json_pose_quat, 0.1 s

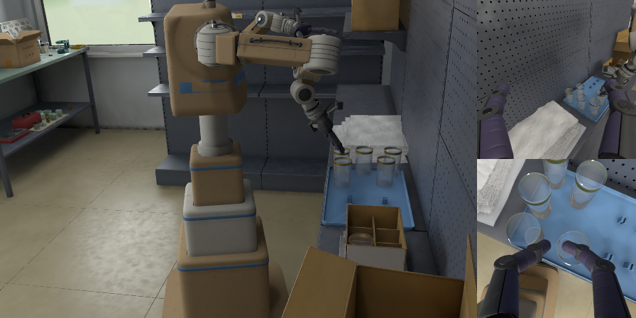R 405 -171 127, 52 6 -85, 12 -99 0, 14, tips 0 -16 146, 0 15 146. L 420 206 425, 54 -83 -13, -84 -53 -10, 126, tips 0 75 146, 0 -74 147. Base. Camera 30 -1646 723, 3 92 -38, 100 -5 -5
{"right": {"position": [0.405, -0.171, 0.127], "rotation": [0.016, -0.960, -0.060, -0.272], "gripper": 0.014, "thumb": [0.000, -0.016, 0.146], "index": [0.000, 0.015, 0.146]}, "left": {"position": [0.420, 0.206, 0.425], "rotation": [0.283, 0.642, -0.393, 0.595], "gripper": 0.126, "thumb": [0.000, 0.075, 0.146], "index": [0.000, -0.074, 0.147]}, "base": [0.000, 0.000, 0.000]}

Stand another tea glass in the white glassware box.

{"right": {"position": [0.406, -0.172, 0.122], "rotation": [0.018, -0.960, -0.060, -0.273], "gripper": 0.015}, "left": {"position": [0.420, 0.205, 0.425], "rotation": [0.283, 0.641, -0.394, 0.595]}}
